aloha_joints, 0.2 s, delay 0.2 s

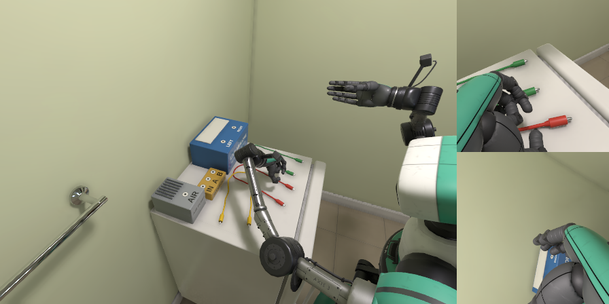R joints 104 72 -26 138 -116 89 -20, 455 -218 1262, 81 59 7, 58 -75 -32, 96, tips 15 -12 123, 21 106 124, 4 106 125, -13 107 122, -28 104 102. L joints 88 1 -46 57 93 -94 -26, 539 -101 901, -44 -10 -89, -9 99 -7, 14, tips 17 -27 106, 17 -67 107, 6 -44 75, -10 -40 66, -21 -39 59. Torso joints 128. Base. Camera 293 526 1553, 49 -60 -63, -78 -63 -1
[1.535, 0.021, -0.801, 1.000, 1.628, -1.632, -0.452, 0.14, 0.017, -0.027, 0.106, 0.017, -0.067, 0.107, 0.006, -0.044, 0.075, -0.010, -0.040, 0.066, -0.021, -0.039, 0.059, 1.822, 1.259, -0.455, 2.409, -2.028, 1.561, -0.343, 1.00, 0.015, -0.012, 0.123, 0.021, 0.106, 0.124, 0.004, 0.106, 0.125, -0.013, 0.107, 0.122, -0.028, 0.104, 0.102, 0.128, 0.000, 0.000, 0.000]

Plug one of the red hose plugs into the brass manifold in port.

[1.623, -0.062, -0.932, 0.829, 1.665, -1.627, -0.582, 0.14, 0.017, -0.027, 0.105, 0.017, -0.067, 0.107, 0.006, -0.044, 0.075, -0.010, -0.040, 0.066, -0.021, -0.039, 0.059, 1.824, 1.258, -0.454, 2.408, -2.027, 1.562, -0.344, 1.00, 0.015, -0.012, 0.123, 0.021, 0.106, 0.124, 0.004, 0.106, 0.125, -0.013, 0.107, 0.122, -0.028, 0.104, 0.102, 0.128, 0.000, 0.000, 0.000]
